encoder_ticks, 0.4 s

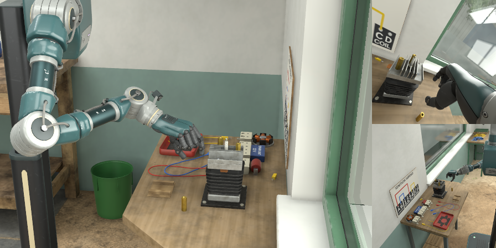R joints -5 46 -36 129 -24 -73 83, 438 -196 173, 39 -2 -92, 85 -39 37, 30, tips 15 16 124, 15 77 125, 6 43 74, -10 40 66, -21 39 60. Torso joints 876. Base. Camera 475 -1678 829, -3 93 -36, 100 4 0
1995,2568,1640,3514,1775,1222,2997,30,15,16,124,15,77,125,6,43,74,-10,40,66,-21,39,60,876,0,0,2048

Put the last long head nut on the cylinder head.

2034,2587,1632,3384,2018,1230,2916,30,15,15,125,15,77,125,7,43,74,-10,40,66,-21,39,59,877,0,0,2048
